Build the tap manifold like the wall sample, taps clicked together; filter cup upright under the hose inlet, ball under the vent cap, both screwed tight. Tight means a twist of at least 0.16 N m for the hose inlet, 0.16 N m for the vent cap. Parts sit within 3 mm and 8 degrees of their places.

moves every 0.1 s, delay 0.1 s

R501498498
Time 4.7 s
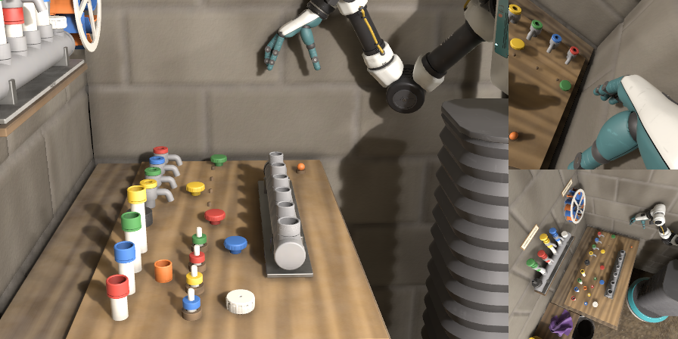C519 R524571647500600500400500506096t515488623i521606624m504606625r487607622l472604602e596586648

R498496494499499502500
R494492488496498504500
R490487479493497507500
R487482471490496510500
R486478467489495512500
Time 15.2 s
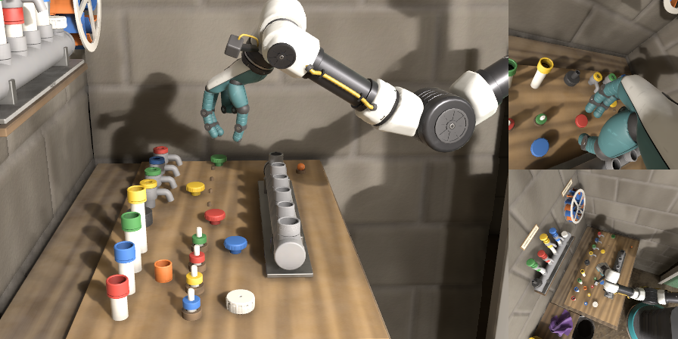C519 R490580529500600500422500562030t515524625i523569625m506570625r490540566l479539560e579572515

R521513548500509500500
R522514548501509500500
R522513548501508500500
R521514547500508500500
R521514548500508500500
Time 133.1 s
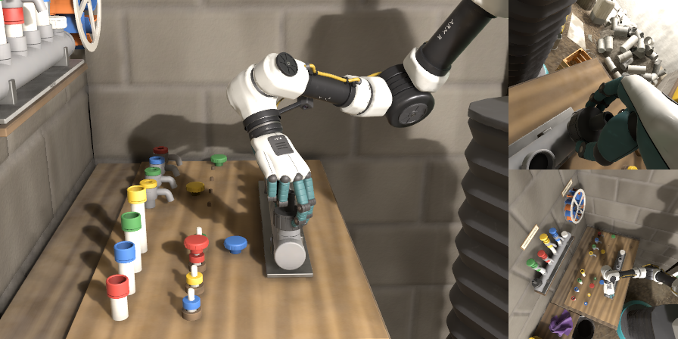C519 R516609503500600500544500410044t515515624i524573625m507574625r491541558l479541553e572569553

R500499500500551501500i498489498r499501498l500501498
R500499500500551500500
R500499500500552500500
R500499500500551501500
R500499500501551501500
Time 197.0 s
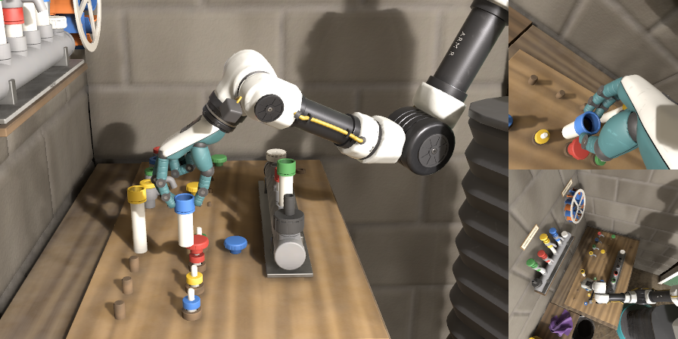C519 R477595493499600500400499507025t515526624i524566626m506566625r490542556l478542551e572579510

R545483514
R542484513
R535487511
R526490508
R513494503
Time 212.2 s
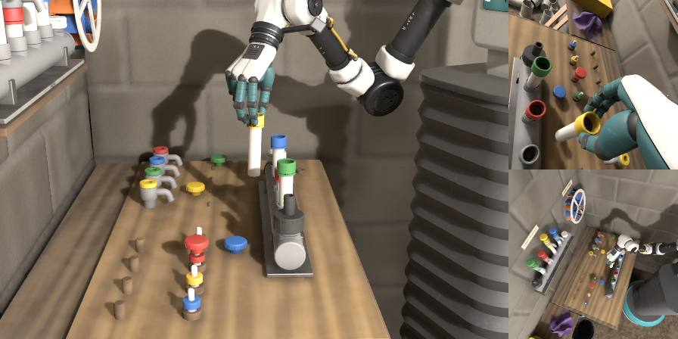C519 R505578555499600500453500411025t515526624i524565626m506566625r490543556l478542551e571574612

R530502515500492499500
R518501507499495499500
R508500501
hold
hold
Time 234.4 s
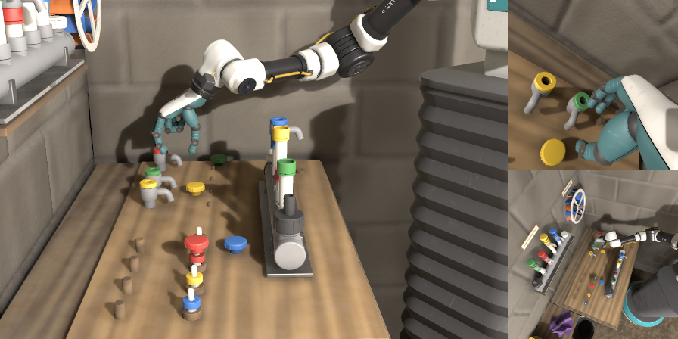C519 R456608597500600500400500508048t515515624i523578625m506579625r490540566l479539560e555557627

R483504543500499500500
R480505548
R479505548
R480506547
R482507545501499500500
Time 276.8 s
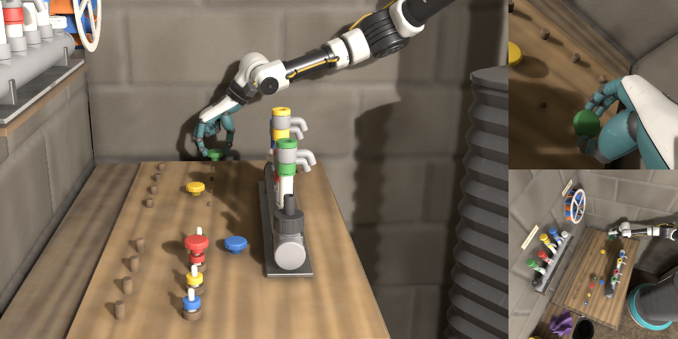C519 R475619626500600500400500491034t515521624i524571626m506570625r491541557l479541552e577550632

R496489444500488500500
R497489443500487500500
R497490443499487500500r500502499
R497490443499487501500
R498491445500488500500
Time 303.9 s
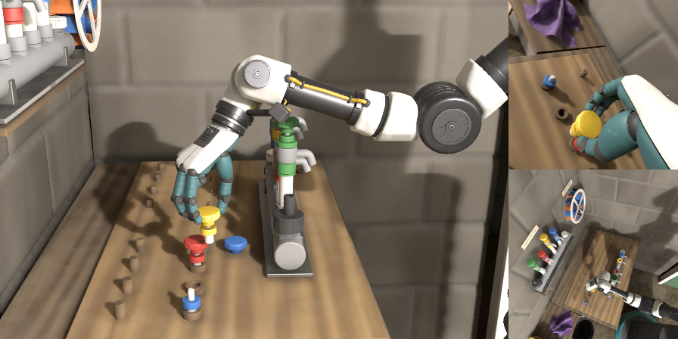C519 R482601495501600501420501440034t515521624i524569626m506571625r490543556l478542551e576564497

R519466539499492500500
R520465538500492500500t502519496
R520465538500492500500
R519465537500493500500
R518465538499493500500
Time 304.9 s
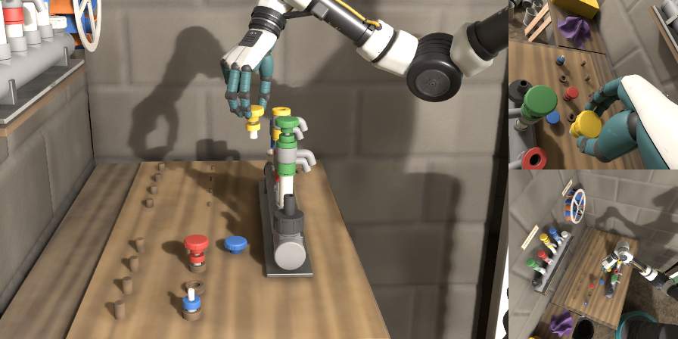C519 R500568535501600500440501420034t516520625i524570626m506570625r490543556l478542551e583550538

R523479542499493500500
R523487541500493500500
R520494534500494500500
R515499524500495500500
R508500512
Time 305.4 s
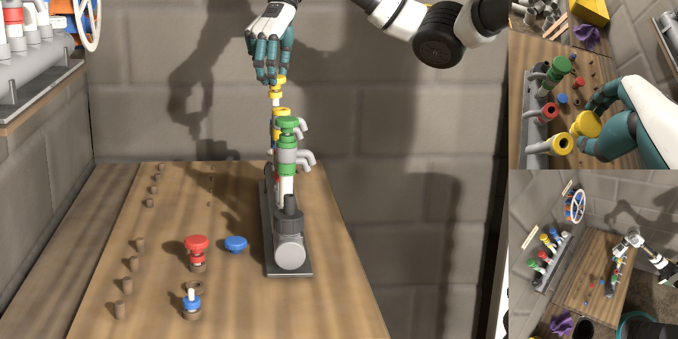C519 R512560558500600499451499413034t516520625i524570626m506570625r490543556l478541551e590538553

R503499503
hold
hold
hold
hold
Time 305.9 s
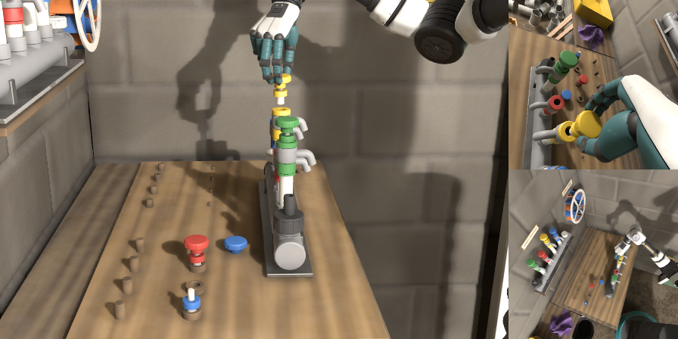C519 R513560560500600500453500412034t516520625i524570625m506570625r490543556l478542551e590537553

R502499499
R503500498498500501500
R503502498
R503503498
R502503498
R501502499
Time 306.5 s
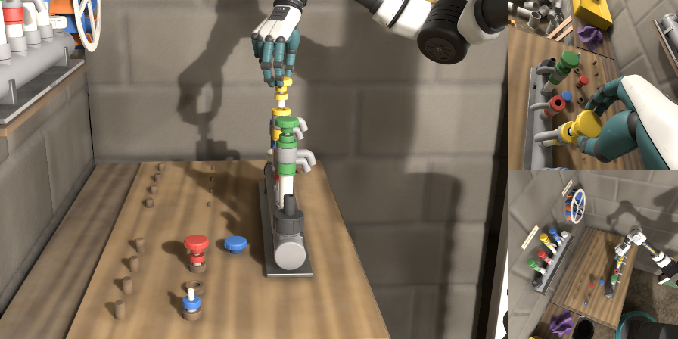C519 R514562559500600498453498412034t516520625i524570625m506570625r490543556l478542551e592538554

R501503499
R501503498
R501503498
R501503499
R502502499
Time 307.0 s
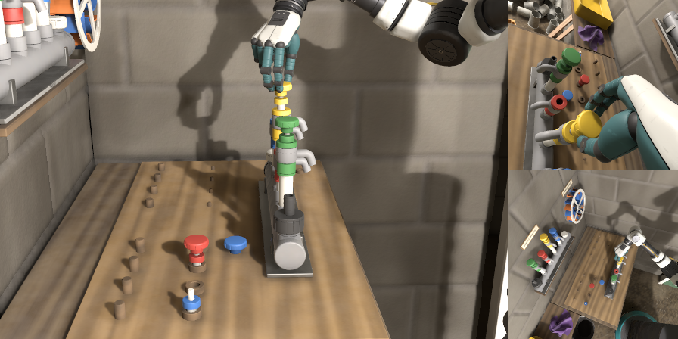C519 R513564559499600498453498412034t516520625i524570626m506570625r490543556l478542551e592539554

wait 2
R501498499
hold
R501500499t502528492i498487496m500486494r499500501
R501502499t503538486i498481494m499481492
R501505498t504539486
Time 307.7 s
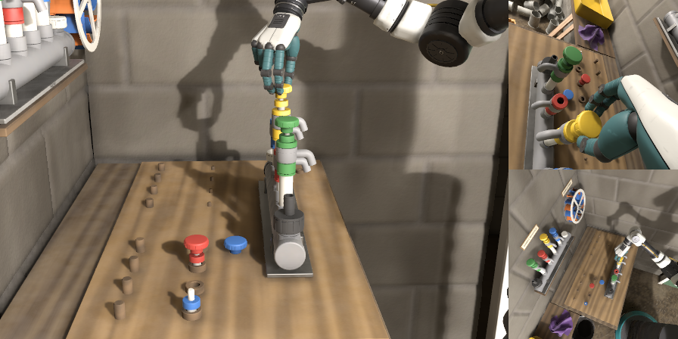C519 R513565560500600498453498412034t516521624i524569625m506570625r490543556l478542551e592539554

R501506498r500500499
R501507499m500481492
R501509499
R501512499
R500515499
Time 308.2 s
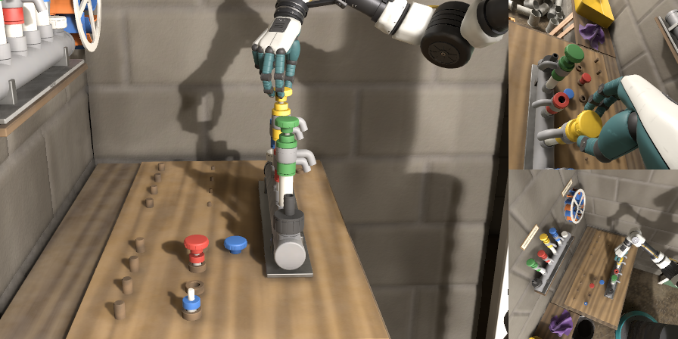C519 R514567559499600498453498412033t516521624i525568625m506569624r490543556l478541551e593540553

R500517500499500499500m500482494
R500516499
hold
hold
R500506499t502523494i498490498m500490497
R500499499t500502500i500499500m500499500
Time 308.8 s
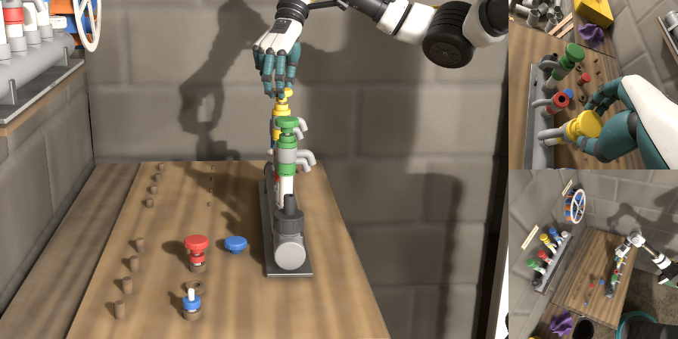C519 R514567559498600498453497412033t516521624i525568625m506569624r490543556l478541551e593540553

R500498499t500498500i500502500m500502500
Rt500496500i500504500m500503500
Rt499492499i500509500m500509500r500499502l500499501
Ri499510500m500511500r500498504l500499503
Rt499496500i499507500m500506501r500499503l501498506
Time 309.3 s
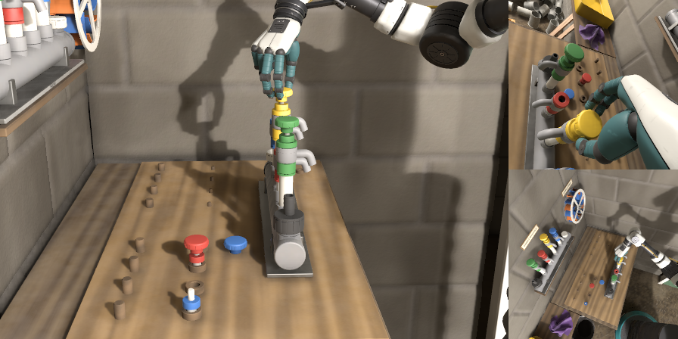C519 R513567560499600497453497412047t515514624i525576625m506576625r490542557l478541551e593540554

Rt500501500r500499506l501499505
Ri499500500
Rt500501500i500501500m500501500r500499505l500500502
R501496498i500501500r500500502l500500502
R501493498t500499500r500500502
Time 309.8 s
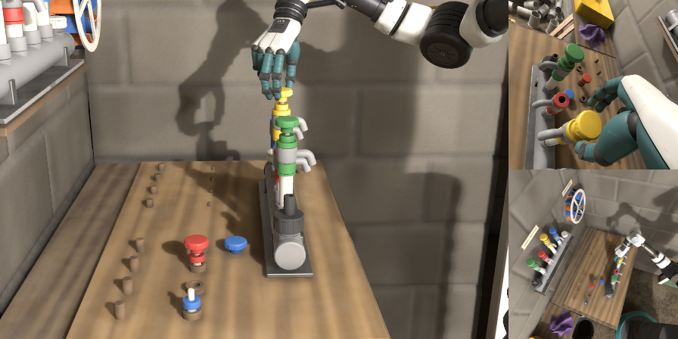C519 R513567560499600497453497412052t515513624i524580625m506581625r490540564l478539557e593540554

R500484497500502500500l500500502
R497478495500505500500
R488479484500511500500l501500501
R479486472501516500500
R473497464501519500500
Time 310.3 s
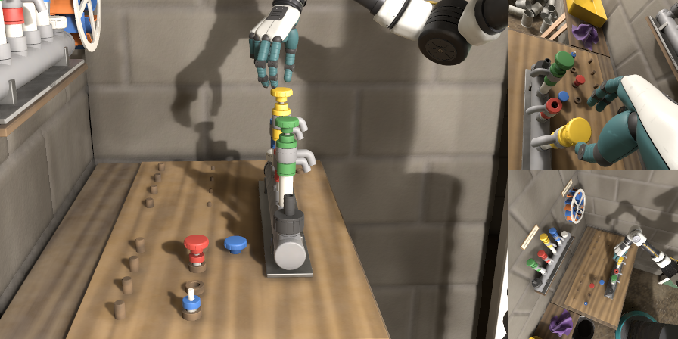C519 R510560556499600497444497418054t515512624i524581625m506581625r490540566l479539560e591540552

R471506461501520500500
R471514460500520500500
R472519460500519500500
R473524460501519500500
R474528460501519500500
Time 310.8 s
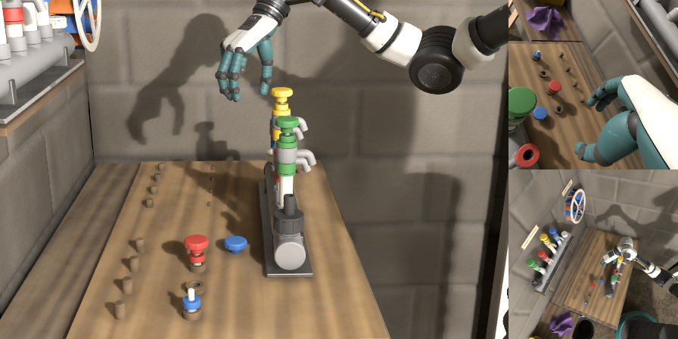C519 R496565538499600498421498439054t515512624i524581625m506581625r490540566l479539560e584551539

R476532461501519500500
R479535462501518500500
R481539464501516500500
R483541467501515500500
R485544469501515500500
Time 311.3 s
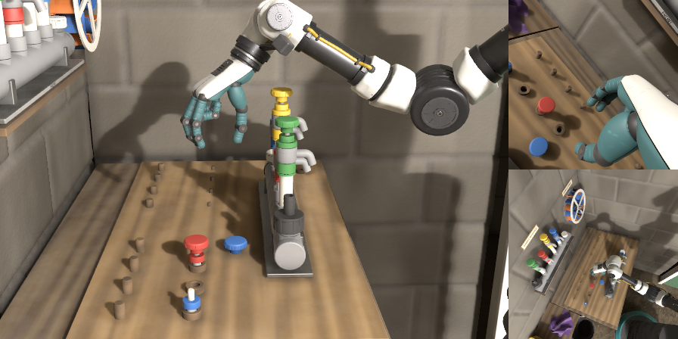C519 R483584517500600499405499470054t515512624i524581625m506581625r490540566l479539560e578564509

R487546470501514500500
R489547474501513500500
R491547478501511500500
R494540483501509500500
R497529489501506500500
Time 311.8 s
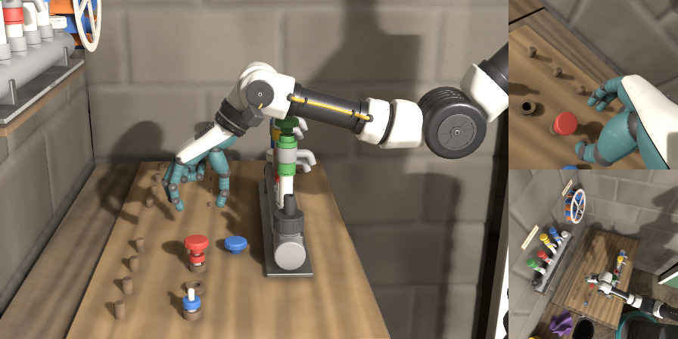C519 R476609503501600500400501493054t515512624i524581625m506582625r490540566l479539560e578566493

R499515494
R501504498500501501500
R501498500
hold
hold
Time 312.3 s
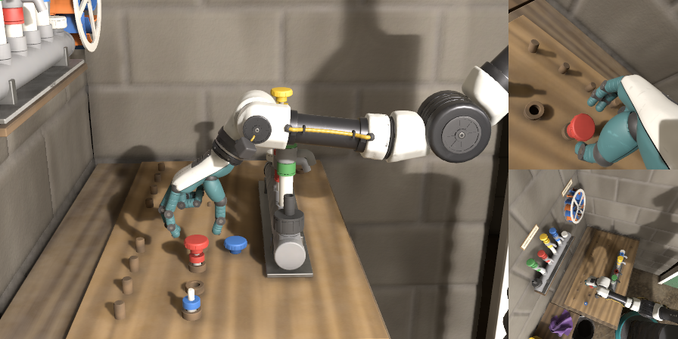C519 R475615502500600500400500497054t515512624i524581625m506582625r490540566l479539560e578566491

hold
R500502500
R500506501
R500509501
R501509500t500506500i500494500m500494500
R501506500t500512500i500488500m500488500
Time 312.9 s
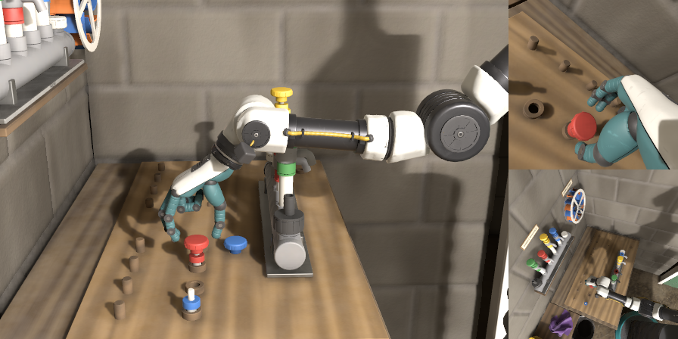C519 R475618502500600500400500497054t515512624i524581625m506581625r490540566l479539560e577566492

R501503499t500512500i500488500m500488500
Rt500510500i500488500m500488500
R501500499t500501500i499499500m500499500
Rt501509498i499498499m500498498r500500499l500500498
Rt502517496i499496498m500496497r500500497
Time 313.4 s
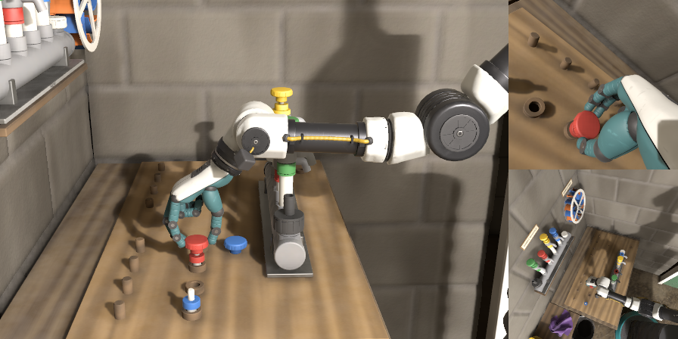C519 R475620502500600500400500497037t515519625i524571626m506570626r490540566l479539560e577566492

Rt502518496i499493498m500493497l501500497
R501498499t501517496i499490498m500491497r500500497
Rr500500497l501500498
R501496499m500491498l500500498
R501492499r500500497l500500498
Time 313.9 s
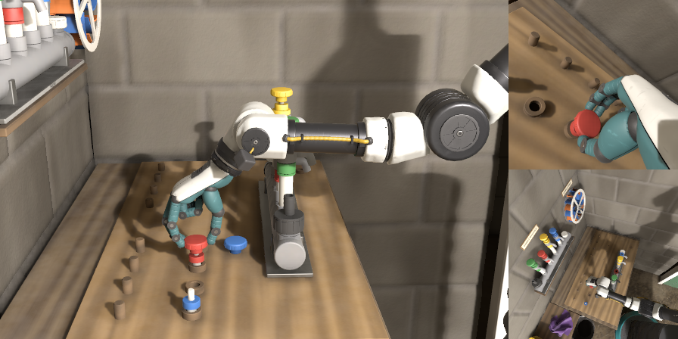C519 R475620502500600500400500497034t515521624i524571625m506571625r490540562l479539556e577566492

R502483500
R503473502r500501497l500501498
R509465511501499500500
R516461519501498500500
R522460526500498500500t502517496r500501498l500501498
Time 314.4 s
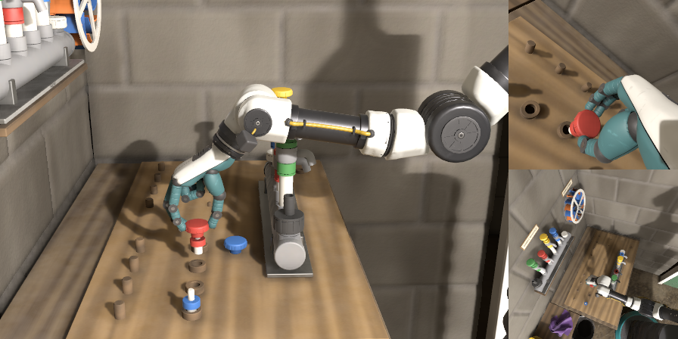C519 R477608505500600501400500496034t515521624i524571625m506571625r490541558l479540553e580568495

R524461529499498500500
R525461531500498499500
R526462530500498499500r499501499
R526462529500498500500
R528463528500498500500
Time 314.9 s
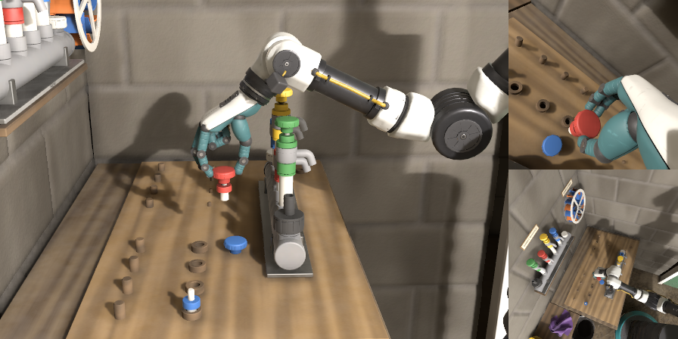C519 R489589521500600501400500493034t515521624i524571625m506571625r490542556l478541551e587569512

R530463528500498500500
R532467528499498499500
R536475529
R538484527500498500500
R533494521
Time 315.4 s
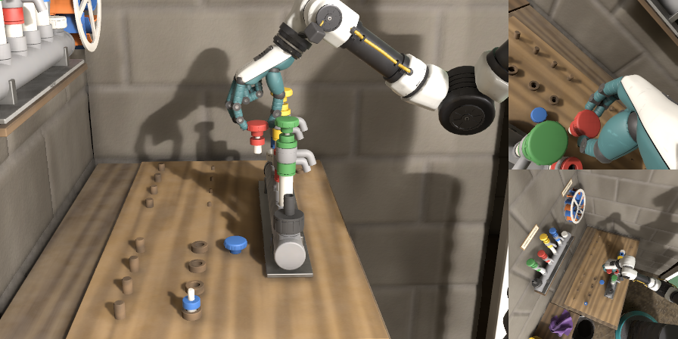C519 R505575536500600500401500490034t515521624i524571625m506571625r490542556l478541551e603562541

R525499514
R513501506499500499500
hold
hold
hold
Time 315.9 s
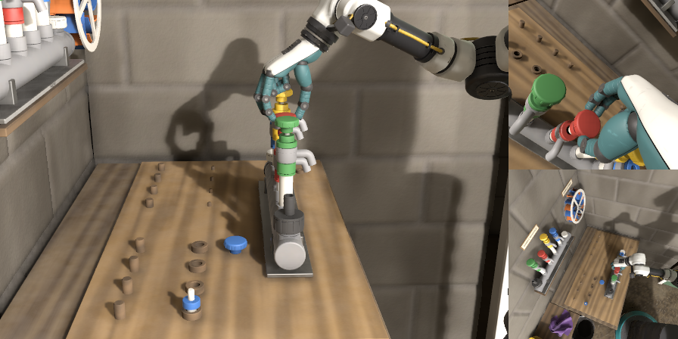C519 R514574541500600500401500488034t515521624i524571625m506571625r490542556l478541551e612555552

hold
hold
R500499499
R500501500500500502500
R500502500
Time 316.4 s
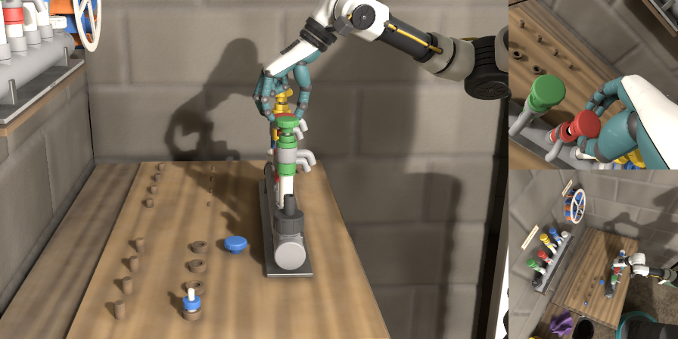C519 R514574541500600500401500489034t515521624i524571625m506571625r490542556l478541551e612555552

R500503500
R500503499
R500504499
R501503499
R501503499
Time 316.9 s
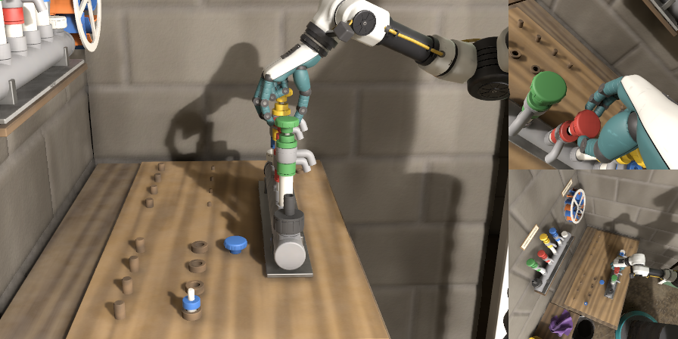C519 R514577542499600500401499489034t515521624i524571625m506571625r490542556l478541551e614556552

R500503498
R500503498
R500502498
hold
R500499499
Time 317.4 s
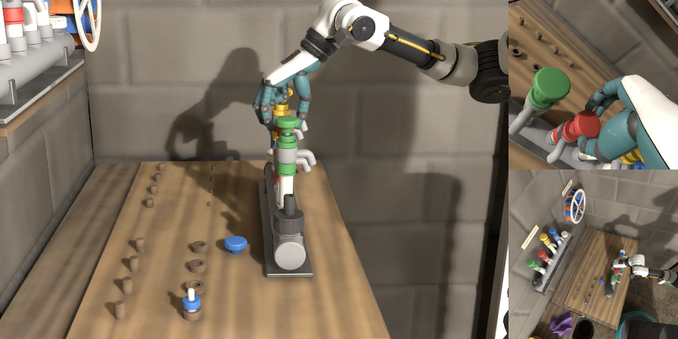C519 R514579541499600500401499488034t515521624i524571625m506571625r490542556l478541551e614557551

hold
hold
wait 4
R499502499t503521495i498489498m499490497r500501500
R500505499t504533490i498483496m499484494
R500507498t504537487i497481495m499482493
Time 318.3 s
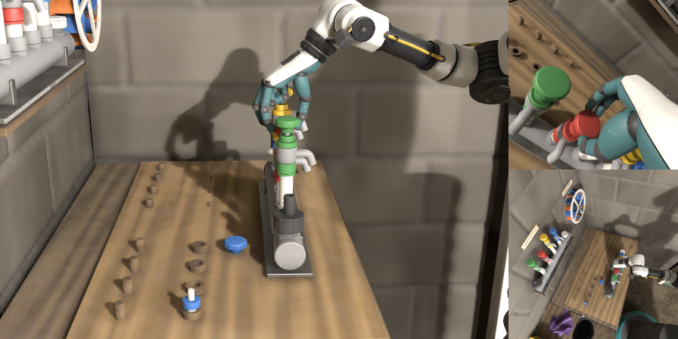C519 R514580542499600500401499489034t516521624i524571625m506570625r490543556l478541551e614558550

R500507499t504538486i497480494m500482493
R500508499m500482493
R500511499
R500514499
R499516500500500499500
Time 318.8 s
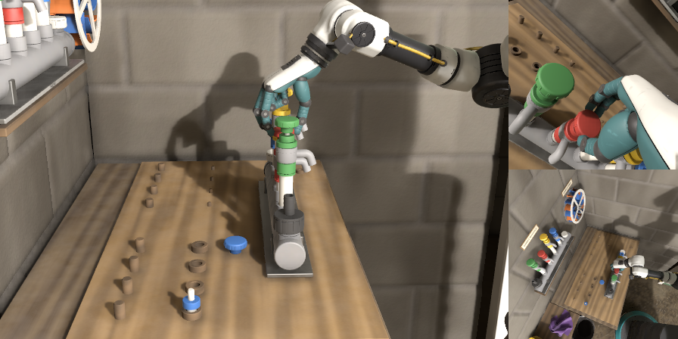C519 R514582541498600500401498488033t516521624i524570625m506569625r490543556l478541551e614559549

R499516500
hold
hold
R500507500t501521495i499490498m500491497
R500499500t500501500i500501500m500500501
